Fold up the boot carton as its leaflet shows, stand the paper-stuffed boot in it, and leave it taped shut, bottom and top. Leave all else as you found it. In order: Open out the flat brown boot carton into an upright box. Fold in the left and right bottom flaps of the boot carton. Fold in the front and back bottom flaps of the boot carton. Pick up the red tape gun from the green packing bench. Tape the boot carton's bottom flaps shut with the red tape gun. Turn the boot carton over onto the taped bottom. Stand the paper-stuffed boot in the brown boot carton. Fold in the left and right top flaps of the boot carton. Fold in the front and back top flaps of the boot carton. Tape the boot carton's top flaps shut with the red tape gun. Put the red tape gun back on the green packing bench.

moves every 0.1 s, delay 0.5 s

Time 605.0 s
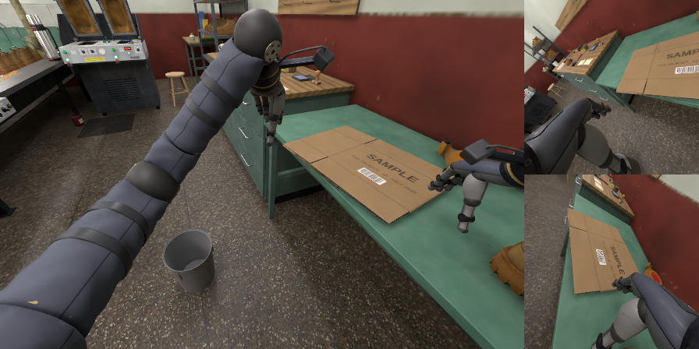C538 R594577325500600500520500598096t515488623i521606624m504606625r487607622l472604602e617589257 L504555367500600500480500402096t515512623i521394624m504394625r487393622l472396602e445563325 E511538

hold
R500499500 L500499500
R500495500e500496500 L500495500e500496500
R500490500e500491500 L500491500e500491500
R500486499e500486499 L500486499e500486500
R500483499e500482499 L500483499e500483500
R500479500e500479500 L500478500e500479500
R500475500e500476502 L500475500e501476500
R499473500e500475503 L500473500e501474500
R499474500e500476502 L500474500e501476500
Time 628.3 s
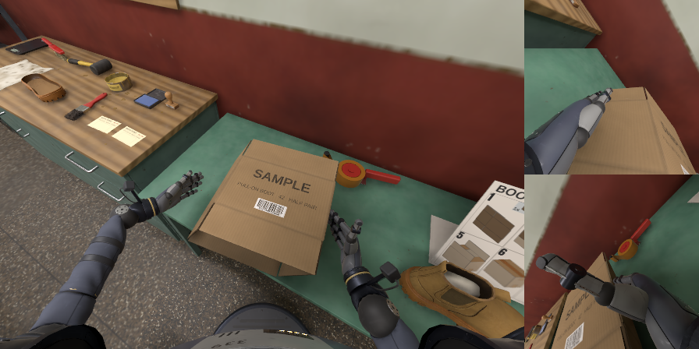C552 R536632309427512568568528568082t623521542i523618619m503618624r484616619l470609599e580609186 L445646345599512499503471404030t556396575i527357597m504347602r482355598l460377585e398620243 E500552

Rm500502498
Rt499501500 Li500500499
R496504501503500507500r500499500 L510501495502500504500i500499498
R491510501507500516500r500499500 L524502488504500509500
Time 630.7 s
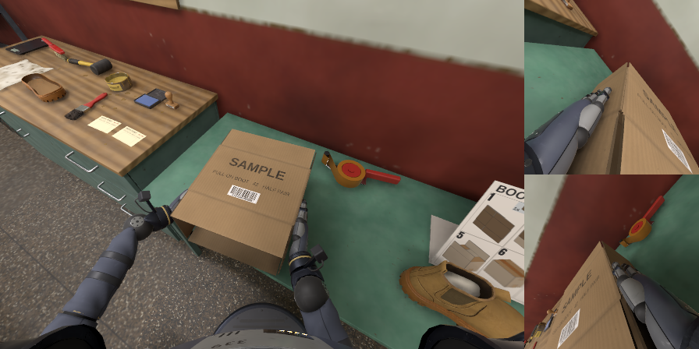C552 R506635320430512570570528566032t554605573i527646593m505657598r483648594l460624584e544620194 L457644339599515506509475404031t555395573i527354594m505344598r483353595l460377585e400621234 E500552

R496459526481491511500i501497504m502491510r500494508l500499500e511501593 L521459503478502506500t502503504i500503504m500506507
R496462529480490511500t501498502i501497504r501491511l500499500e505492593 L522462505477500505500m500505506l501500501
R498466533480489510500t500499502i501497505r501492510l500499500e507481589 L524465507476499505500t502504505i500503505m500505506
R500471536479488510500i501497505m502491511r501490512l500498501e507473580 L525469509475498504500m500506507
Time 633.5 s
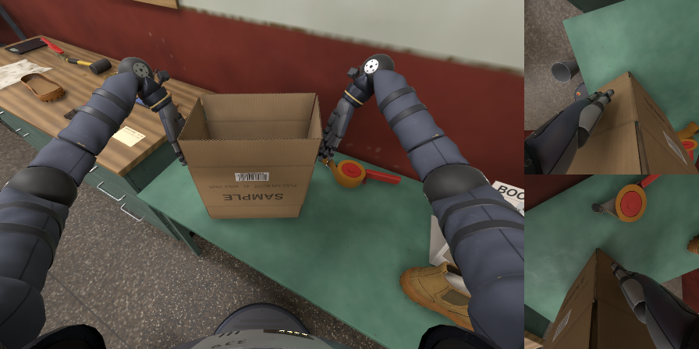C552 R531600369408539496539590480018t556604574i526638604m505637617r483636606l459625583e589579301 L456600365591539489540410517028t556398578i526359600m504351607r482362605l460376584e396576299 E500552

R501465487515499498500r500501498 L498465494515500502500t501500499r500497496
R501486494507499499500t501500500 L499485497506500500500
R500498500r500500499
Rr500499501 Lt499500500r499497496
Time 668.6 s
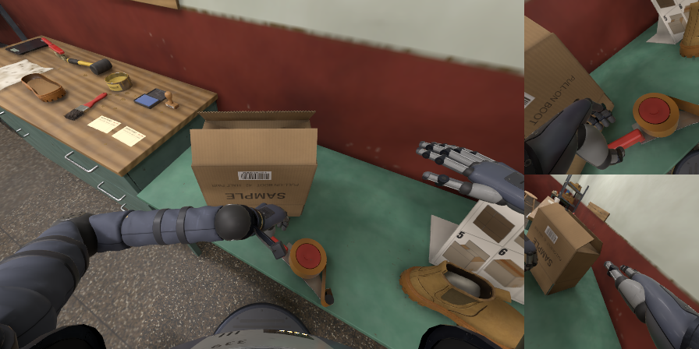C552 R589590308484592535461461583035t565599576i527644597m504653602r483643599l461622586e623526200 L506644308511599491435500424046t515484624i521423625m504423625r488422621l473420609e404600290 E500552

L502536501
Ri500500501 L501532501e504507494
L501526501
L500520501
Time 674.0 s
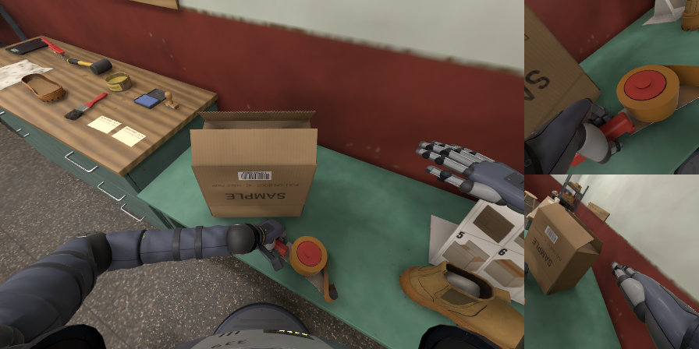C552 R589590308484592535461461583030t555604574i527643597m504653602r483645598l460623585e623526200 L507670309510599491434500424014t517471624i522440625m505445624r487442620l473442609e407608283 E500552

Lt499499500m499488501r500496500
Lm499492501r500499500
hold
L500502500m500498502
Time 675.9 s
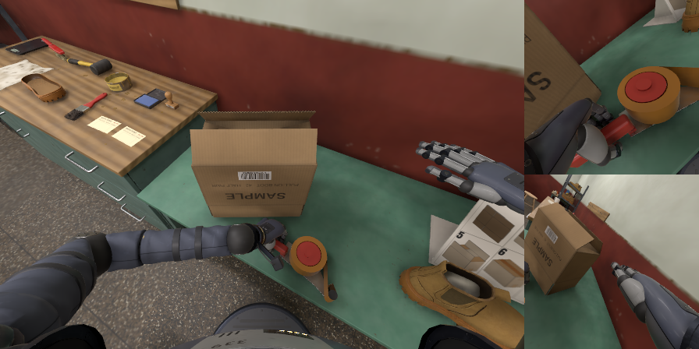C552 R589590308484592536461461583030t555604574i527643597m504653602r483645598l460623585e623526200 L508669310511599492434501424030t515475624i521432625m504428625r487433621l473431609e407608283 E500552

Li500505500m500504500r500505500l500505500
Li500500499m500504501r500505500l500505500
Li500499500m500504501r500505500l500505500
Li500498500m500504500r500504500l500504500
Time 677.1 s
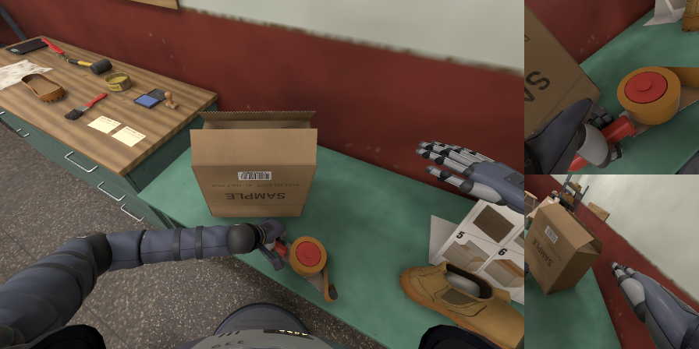C552 R589590308484592535461461583030t555604574i527643597m504653602r483645598l460623585e623526200 L508669309511599491434501425022t515479624i521440625m504443625r487446621l473447609e407608283 E500552

Lt503466489i499516494m500507497r501503499
Lt503470489m501509496r501505498
Lt503472489i499518493m501509496l501503499
Lt502477491i499518493m501506498r500501500l501505498
Lt500491497i500515494m500503500l500501500
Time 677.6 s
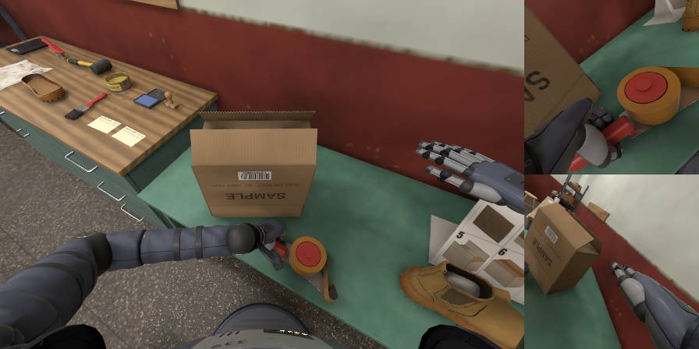C552 R589590308484592535461461583030t555604574i527643597m504653602r483645598l460623585e623526200 L508669309511599491434500425019t515477624i521441625m504446624r487446621l473447609e407608283 E500552

Lt499496499i501513495m500501501
Lt499494499i500514495r500501500
Lt499489497m500502500
Lt499491497i497511496m500501500l500501500
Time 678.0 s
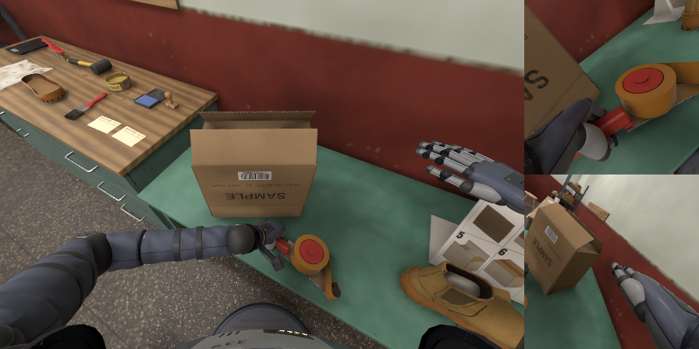C552 R589590308484592535461461583030t555604574i527643597m504653602r483645598l460623585e623526200 L507670309510599491434500424000t517457619i520447623m505453621r488450620l473445609e407608283 E500552

Lt500487495i497513494m500502499
L500499499t500489496i497513494m500501499r500499500l501502499
L500499499t500490497m500502500
L500499499t500488496i498514494
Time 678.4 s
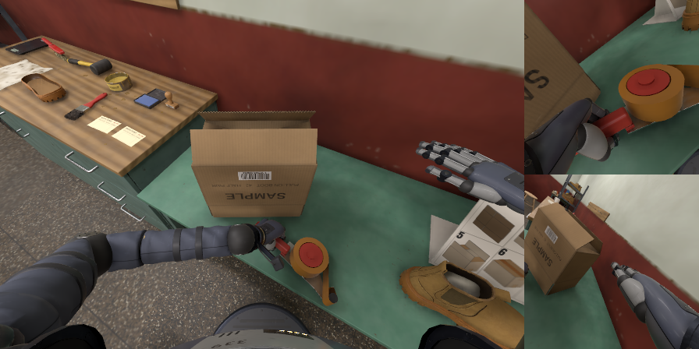C552 R589590308484592535461461583030t555604574i527643597m504653602r483645598l460623585e623526200 L507670309510599491435500424000t516460621i523449623m505454622r488450620l473446609e407608283 E500552

Ll501500500
Lt500489497i499513495r500499501
Lt499503500i496504498m500497499r501505496
Lt497518501i497503498m500503496r502512493
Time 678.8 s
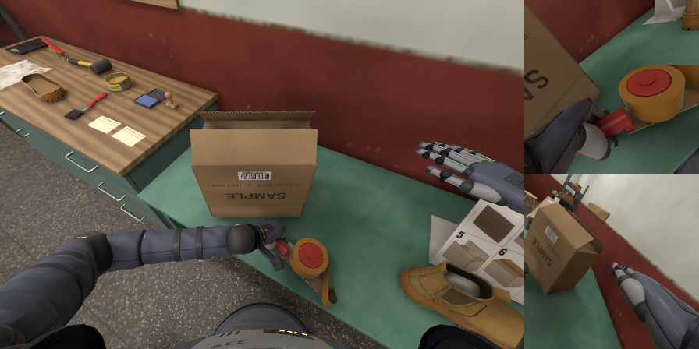C552 R589590308484592535461461583030t555604574i527643597m504653602r483645598l460623585e623526200 L508670309510599491435500424000t516460621i522449624m505455622r488451620l473446609e407608283 E500552

Lt498520501
Lt498524501i499502499r501511492
Lt499517500i499502499r500510492
Lt499506499r501510491
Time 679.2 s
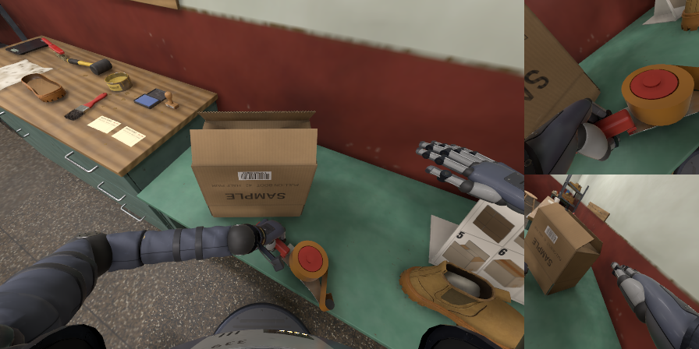C552 R589590308484592535461461583030t555604574i527643597m504653602r483645598l460623585e623526200 L507670309510599491435500424000t516462622i526451624m505456623r488450620l474445609e407608283 E500552

Lt500496499r502509491
Lt500492500r503508491
Lr503508490
Lr503507490
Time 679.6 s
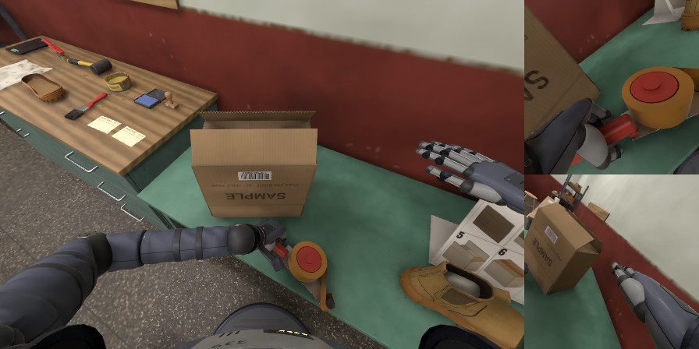C552 R589590308484592535461461583030t555604574i527643597m504653602r483645598l460623585e623526200 L508670309510599491434500424011t514482624i523453622m505459619r490462613l474446609e407608283 E500552

Lt501497500r501507490
Lt501496499r499505491
Lt501497500r498504493
Lt500506499i499501498m500499498r498495502
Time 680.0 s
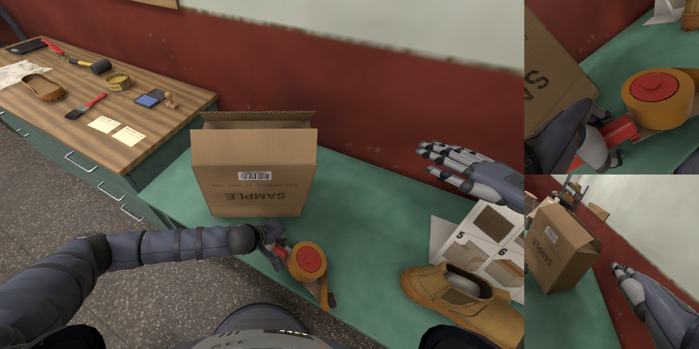C552 R589590308484592535461461583030t555604574i527643597m504653602r483645598l460623585e623526200 L508670309511599491435500424014t513486623i522454621m505459619r492473602l474447609e407608283 E500552

Lt499511500i498503497m501507493r499497499
Lt498512500i498505496m501510491r500495501
Lt499505501i499506496m500510491r500498499
R500500500 Lt500499501i499505496m500508491r501499497
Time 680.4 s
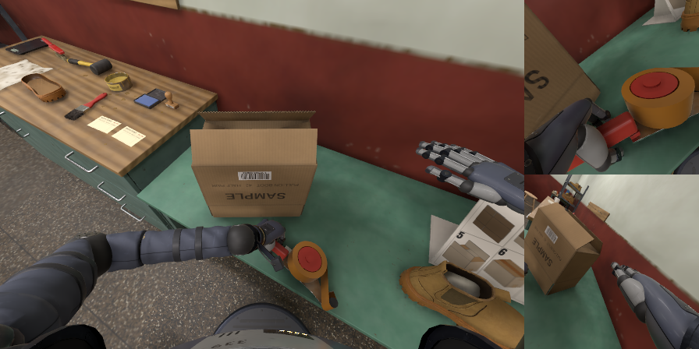C552 R589590308484592535461461583030t555604574i527643597m504653602r483645598l460623585e623526200 L508670309511599491434500424011t514482623i522454621m505459619r493480592l474447609e407608283 E500552

Lt500497500i499503496m500505492r501501494
Lt501494500i499502497m500503494
Lt500495499i499502497m500502495
Lt500499499i500503496m500501495
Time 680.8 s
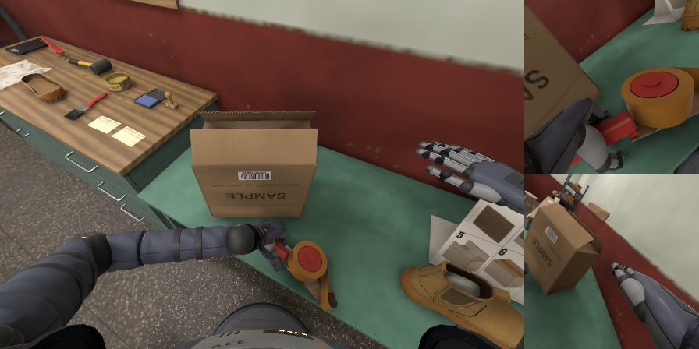C552 R589590308484592535461461583030t555604574i527643597m504653602r483645598l460623585e623526200 L508670309511599491435500424015t513491623i521458618m506465613r492477591l474447609e407608283 E500552

Lt500501500m500501496r500501499
Lt500503500i500502496m500500495
Li500502497m500500496
Li500502496m500500496
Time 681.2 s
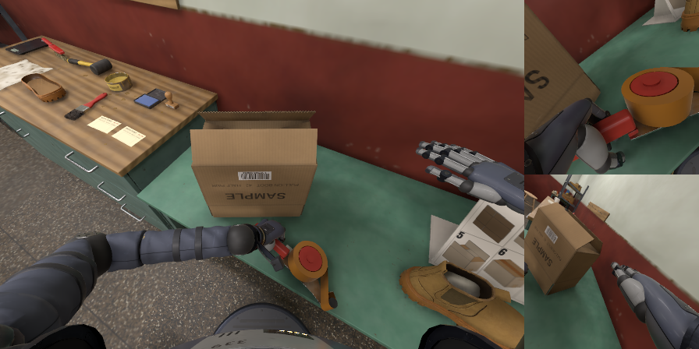C552 R589590308484592535461461583030t555604574i527643597m504653602r483645598l460623585e623526200 L508670309511599491435500424006t513489624i519463613m506473602r493476588l474447609e407608283 E500552

Lt500500501i500500498m500495500r499496500
Li500501497m500500496r500500495
Li500501496m500501494
Lt501500502i500502496m500503492r500502496
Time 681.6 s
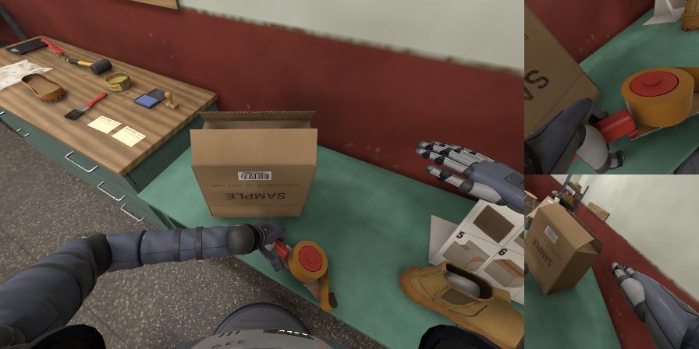C552 R589591308484592535461461583030t555604574i527643597m504653602r483645598l460623585e623526200 L508670309511599491435500424004t513489623i519466608m506474595r492476588l474447609e407608283 E500552

Lt499499501i500502496m500503491
Lt495498500i500501496m500503491
Lt495498499i500501496m499503491
Lt497499498i500501496r500500498
Lt499499499i500501496
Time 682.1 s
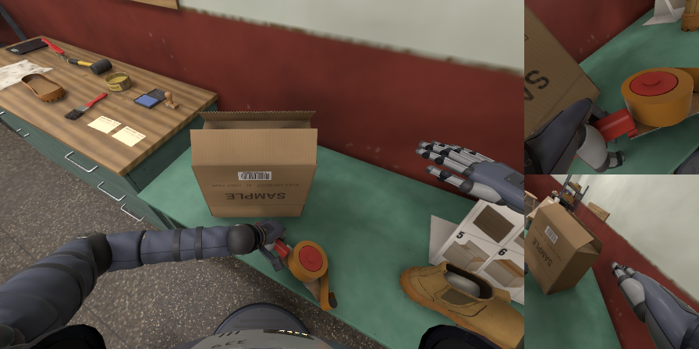C552 R589591308484592535461461583030t555604574i527643597m504653602r483645598l460623585e623526200 L508670309511599491435500424004t513489624i519468603m506473591r492475586l474447609e407608283 E500552

Lt500500499i500500496m500500495
hold
hold
hold
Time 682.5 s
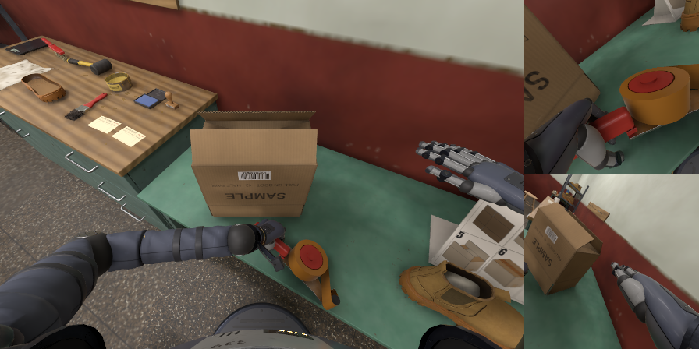C552 R589591308484592536461461583030t555604574i527643597m504653602r483645598l460623585e623526200 L508669309510599491434500424001t511488625i519470598m505475586r492476583l474447609e407608283 E500552

hold
Lt508489501i500500496m500497498r500500495l504508496
Lt508488502i499500496r500501493l505509496
Lt508489501i499501495r500502492l505509495
Lt505498501i498501494r500502491l504509494
Lt503503501i499502494m501499499r500502491l504509494
Lt501505501m501498499l504508493
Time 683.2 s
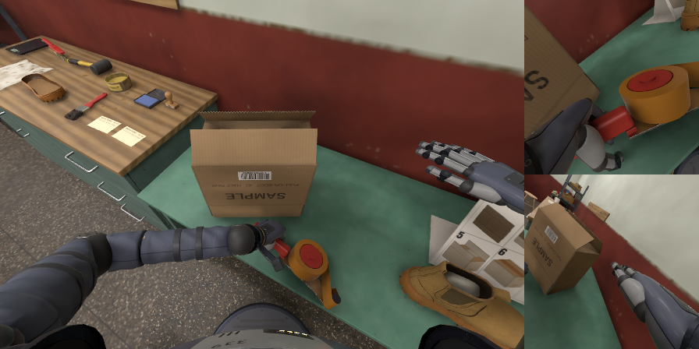C552 R589590308484592535461461583030t555604574i527643597m504653602r483645598l460623585e623526200 L508670309510599491434500424001t511489623i519470592m505475584r492475582l474447609e407608283 E500552

Lt500506500i500501497l505507493
Lt499507500i500500498l503506494
hold
hold
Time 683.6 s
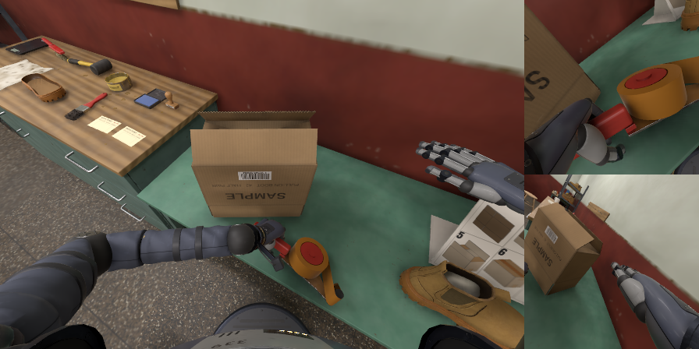C552 R589590308484592535461461583030t555604574i527643597m504653602r483645598l460623585e623526200 L507669309510599491434500425000t518480625i518470587m505472584r492476577l479460601e407608283 E500552

hold
L499484499
L499466499
L501455501t513503500m500499499l503501496e494485513
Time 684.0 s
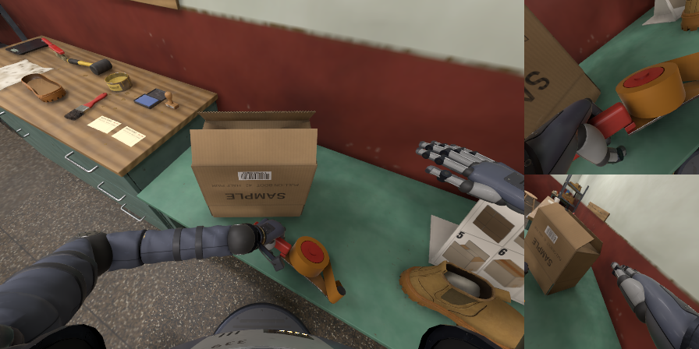C552 R589591308484592535461461583030t555604574i527643597m504653602r483645598l460623585e623526200 L508669309510599491434500425000t518484625i518470586m506471583r492477576l481468595e407608283 E500552

L501452500e496483515
L501453500t513501499m500498499l503501496e497484514
L500458500t512500498l503501496e498486513
L500474500t512500498r499499496l503501496
L500490500t511501498m500498498l503501496
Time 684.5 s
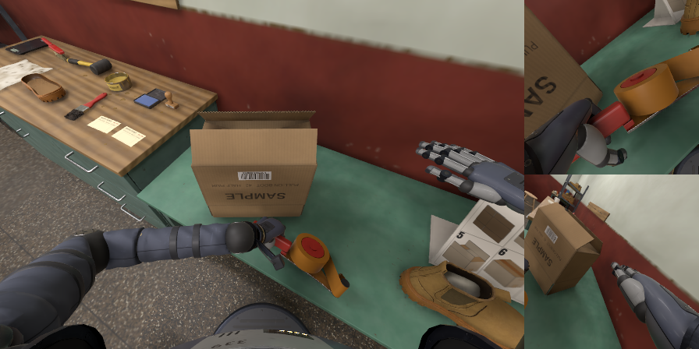C552 R589591308484592535461461583030t555604574i527643597m504653602r483645598l460623585e623526200 L507663309509599491435499424002t517488625i518469587m506471583r492478575l481470594e406607284 E500552

hold
hold
Lt499504500i501500496m500499496r499496501l501496500
L500499500499500498500t498487500i501501495m500502492r499496500l503501496
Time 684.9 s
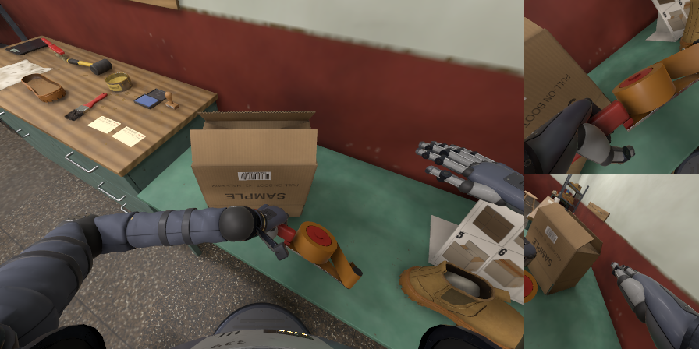C552 R589591308484592535461461583030t555604574i527643597m504653602r483645598l460623585e623526200 L507644309510599491435500424005t533489625i518469587m506470583r492478575l481471590e405600290 E500552

Lt496476501l503502495
Lt497471498r500499498l504503493
Lt497469492r500499498
Lt497469487m499500495l503500496
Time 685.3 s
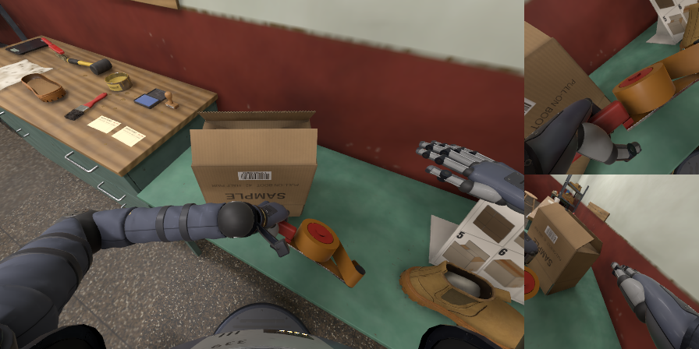C552 R589590308484592535461461583030t555604574i527643597m504653602r483645598l460623585e623526200 L507642309509599491435499424006t544490623i518469587m506469583r492477575l482472587e406599291 E500552

Lt498471485r500499497l503500496
Lt497473482m500500496l503500496
Lt496475480l503500496
Lt496476479m500500497l502500496
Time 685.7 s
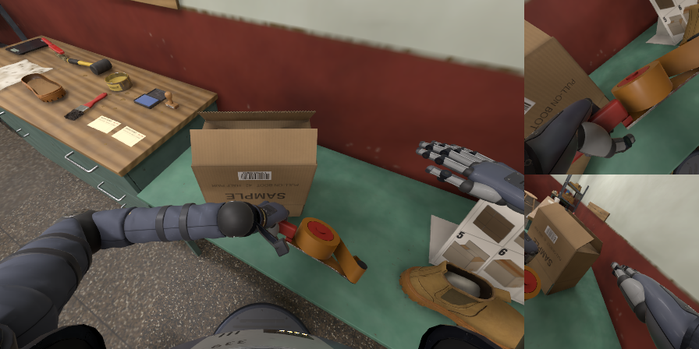C552 R589590308484592535461461583030t555604574i527643597m504653602r483645598l460623585e623526200 L507642309510599491435499424000t540470623i519468585m506470581r492475576l481473583e405599291 E500552

L500498499500500498500t495478478
Lt494481483l500500497
Lt493481485m500500497l500500497
L500495501501501499500t493482485m500501496r500499499l500499497
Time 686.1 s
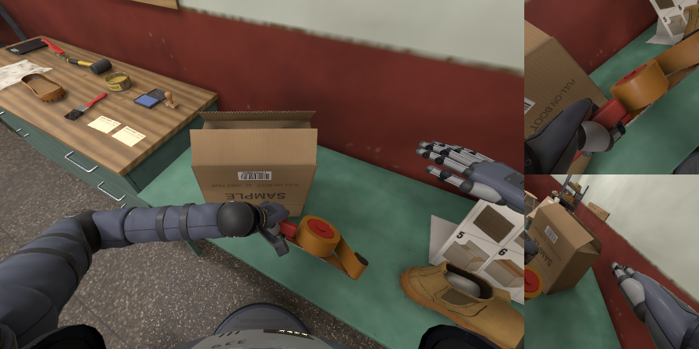C552 R589590308484592535461461583030t555604574i527643597m504653602r483645598l460623585e623526200 L507642309510599491435499424000t541445612i519467585m505469580r492474576l482473579e405599291 E500552

L505475508507506501500t493482484m500501495r500498499l501499497
L511453514513512503500t494482484l501499496
L514441517516515505500m500500495l501500495
L514441516516515505500m500500494r499498499l502500495e518462531
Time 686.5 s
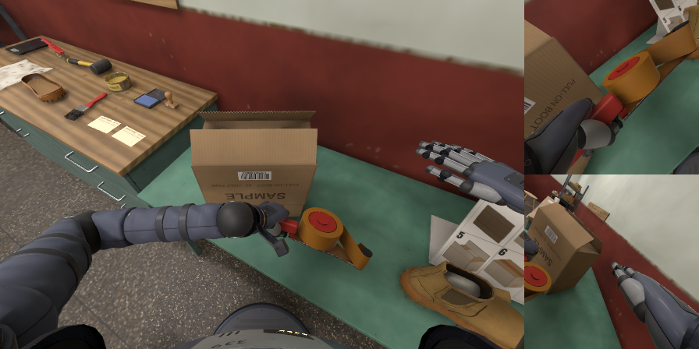C552 R589590308484592535461461583030t555604574i527643597m504653602r483645598l460623585e623526200 L507642309510599491435500424000t538433603i519468584m505469578r492474575l482473575e405599291 E500552

L513442516516514505500e517458529
L512442516516514505500t497483484
L512443517516515505500t498483484
L513444518515515505500t499483484r500498499
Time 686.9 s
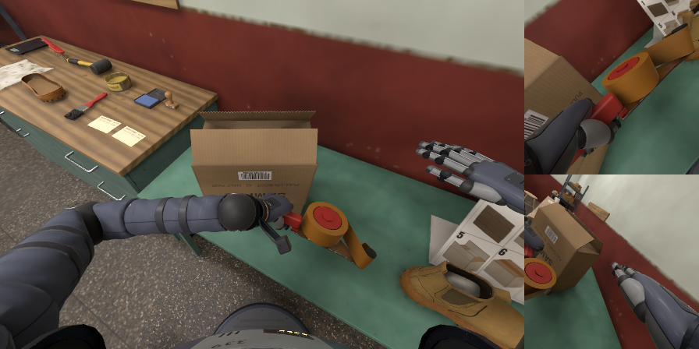C552 R589590308484592535461461583030t555604574i527643597m504653602r483645598l460623585e624526200 L510632312507600500428505431000t535431603i519468584m505470576r492472575l481472573e408595296 E500552

L514446518515514504500
L514449518515514504500t499483484
L514451519515515505500r499498498
L515453521516515505500
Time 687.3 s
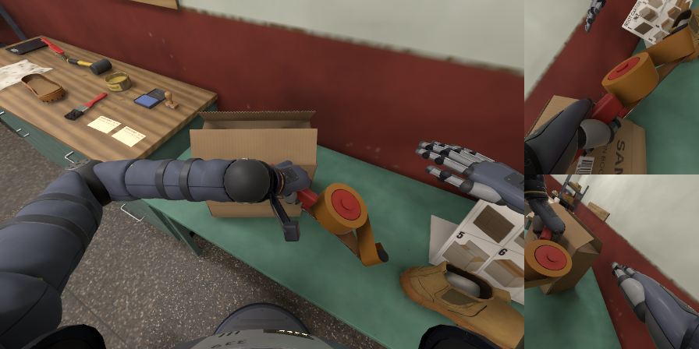C552 R589591308484592535461461583030t555604574i527643597m504653602r483645598l460623585e623526200 L515608320500597524414512450000t535431603i519468584m505469576r492471575l481472572e415578309 E500552

L517452523517516505500
L519451526518517506500
L522452530520518506500e512467501
L523455532520519506500
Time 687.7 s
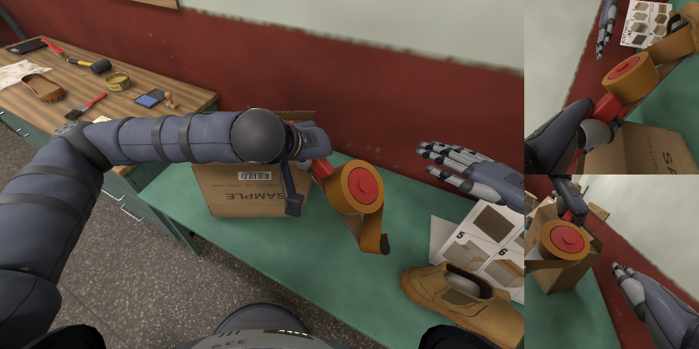C552 R589591308484592535461461583030t555604574i527643597m504653602r483645598l460623585e623526200 L521585329499589546404513473000t537431603i519468584m505469576r492469576l482472572e421561315 E500552

L524458533520519506500
R495500501500499501500 L524461535520519507500
R475501507500492503500 L525463536521519507500
R454502513500485505500 L525464537521520507500
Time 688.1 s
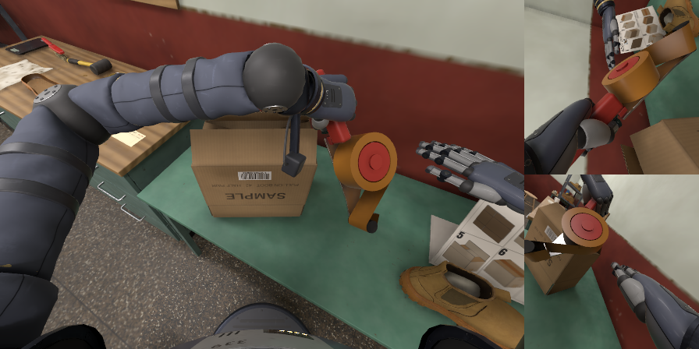C552 R589590308484592535461461583030t555604574i527643597m504653602r483645598l460623585e623526200 L529564340504574567400506500000t537431603i519468584m505469576r491468576l482472573e425547317 E500552

R444503517499482505500 L525465538520520507500
R442501518499483505500 L523467537519518507500
R443494517499484505500 L514479523512511504500
R444486515500484503500
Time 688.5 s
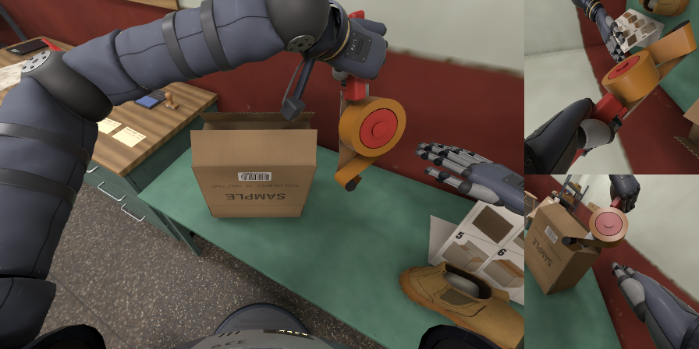C552 R589591308483592535461461583030t555604574i527643597m504653602r483645598l460623585e624527200 L540546355519551584404490527000t537431603i519468584m505469576r491468576l482472573e432536317 E500552

R447478514500485501500 L499498497501501500500
R451472515500488500500
R455466517500492499500
R457465518500494498500
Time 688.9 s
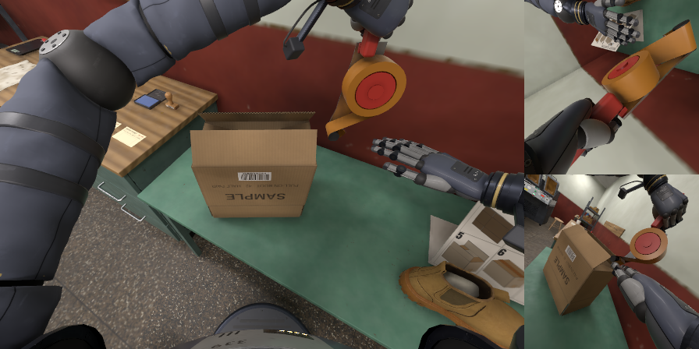C552 R566592314469591528445459572030t555604574i527643597m504653602r483645598l460623585e631533218 L552530371539528588417469546000t537431603i519468584m505469576r491468576l482472573e443531316 E500552

R455473519500498497500
R452483519500502497500
R452495519501507497500 L497499499499500501500
R454506519502510498500
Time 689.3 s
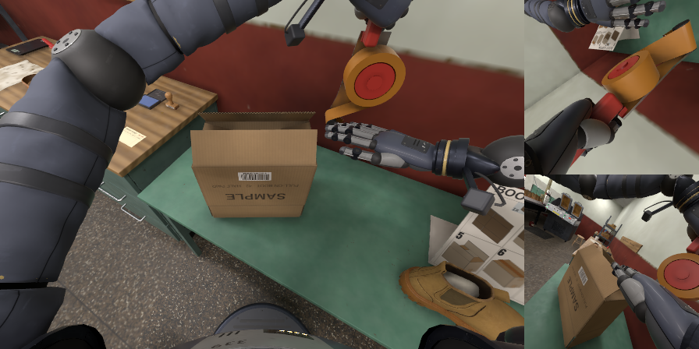C552 R544584321462590520431458559030t555604574i527643597m504653602r483645598l460623585e634552241 L553528373542523588419466548000t537431603i519468584m505469576r491468576l482472573e446531316 E500552

R455517520502514498500
R455525522502518498500
R453530524503520498500
R453533524503520499500
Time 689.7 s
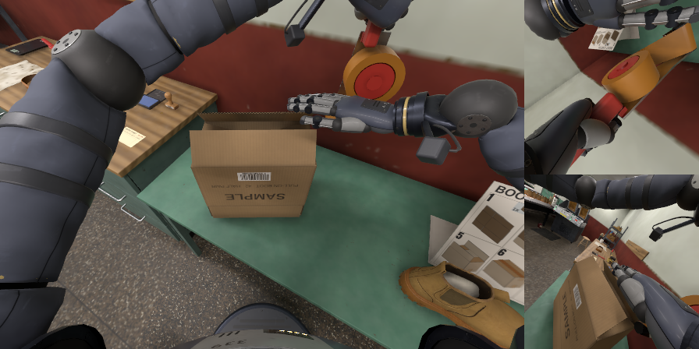C552 R525573329465592518428461557030t555604574i527643597m504653602r483645598l460623585e622572271 L553528373542524588419466548000t537431603i519468584m505469576r491468576l482472573e445531315 E500552

R459537521502518499500
R469540517502514498500
R483543512502508499500
R495545508e497520489
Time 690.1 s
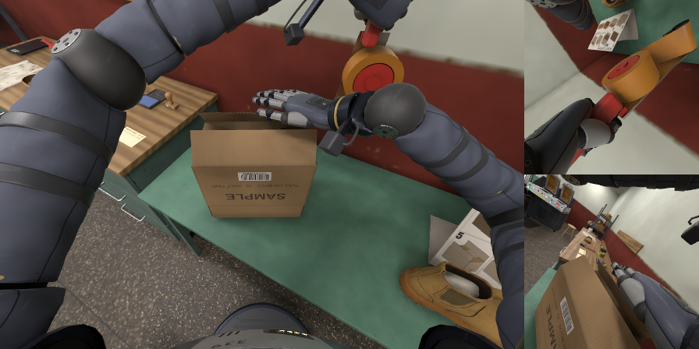C552 R506578339472593526439462570030t555604574i527643597m504653602r483645598l460623585e603580291 L553528373541524588420465548000t537431603i519468584m505469576r491468576l482472573e445531316 E500552

R501542505e505515488
R502540503
R501537501i499497503
R500535500t502498503i499497503 L499499500
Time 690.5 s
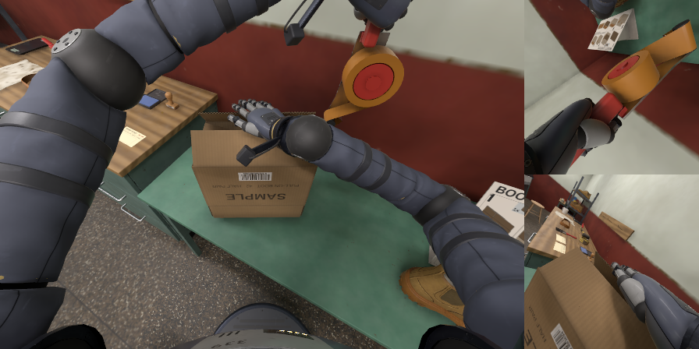C552 R490593349482592534459461582030t555604574i527643597m504653602r483645598l460623585e582591299 L553528373541524588419465548000t537431603i519468584m505469576r491468576l482472573e446531316 E500552

R501526500t502498503
Rr500501499l499500500
Rt503497503
Rt504497504r500499501l500498502
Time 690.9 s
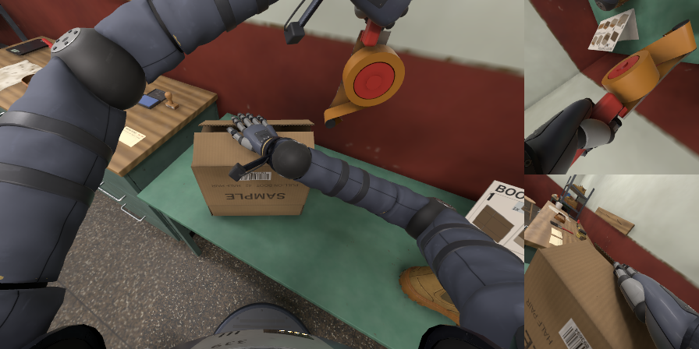C552 R488606353482591537462459583029t553605572i527646594m504653602r483645598l460623585e581597295 L553528373541524588420465548000t537431603i519468584m505469576r491468576l482472573e445531316 E500552

Ri500496505m500498503
Rt504496503i500495506r500498501
Rt501498503r500499501l500498502 L499499502
Rt503497503m501499502r500498502
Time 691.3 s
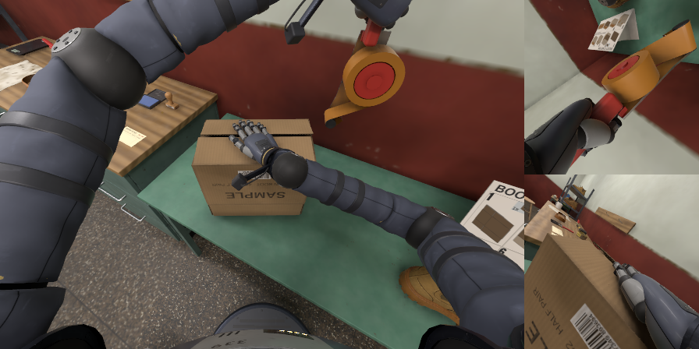C552 R488612354481590539462457582030t553606573i527646593m504655600r483646596l460624584e581600293 L553528373541524588419465548000t537431603i519468584m505469576r491468576l482472573e446531316 E500552

Rt504497502i499494507m501499501 L498500502
Rt502498502m501498502l500498503
Rt504497502i499494507m500497503r499498502 L499500501
Ri499494507m500498502l500498502
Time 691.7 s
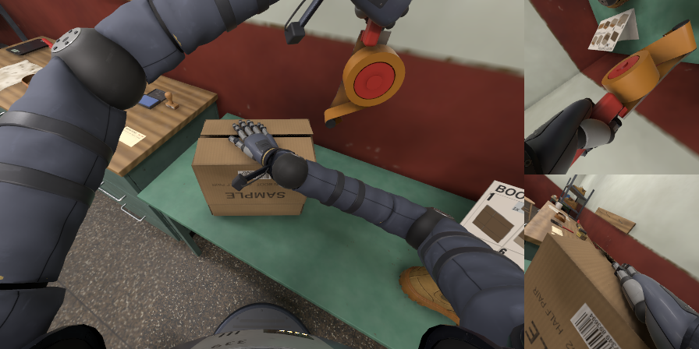C552 R488613354481590539462457582031t554604574i527646593m504655600r483646596l460624584e581600292 L553528373541524588420465548000t537431603i519468584m505469576r491468576l482472573e446531316 E500552

Rt504498501i499494507m500497503l500499501
Rm500499501r500498502
Rt504498501m500499500r500499501
Rm500499499r500500501l500500499
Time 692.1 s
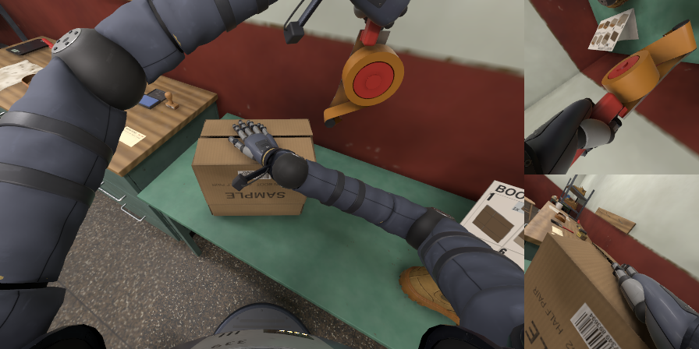C552 R488613354481590539462457582031t555604575i527645595m505654601r483645597l460623585e581600292 L553528373541524588420465548000t537431603i519468584m505469576r491468576l482472573e446531316 E500552

Rt504497501m500499499l500501499 L501502501499499501500
Rt505497501m500500498 L513516501502494507500e513481493
Rt504497501m500501497r501500500 L523532501505490513500e528473489
Rt503498502i499495505m500501496 L523539500506491513500
